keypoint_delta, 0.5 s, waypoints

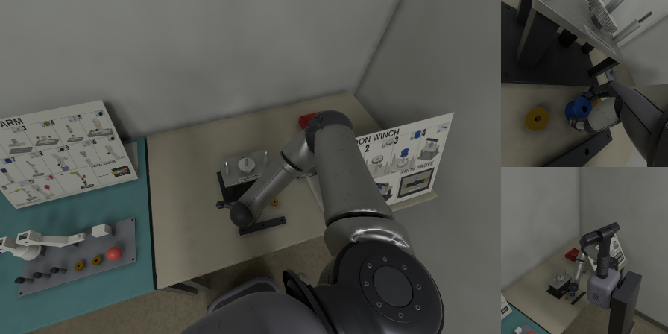R 22 727 294, 0 100 0, 55 0 83, 26, tips 12 18 104, 20 57 105, 5 57 105, -8 34 54. Base. Head -24 57. Camera 743, 0 84 54, 100 0 0

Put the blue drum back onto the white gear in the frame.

R500476500509499513492499488t501509499i499494499m500496499r500500497 B500500500 E500499
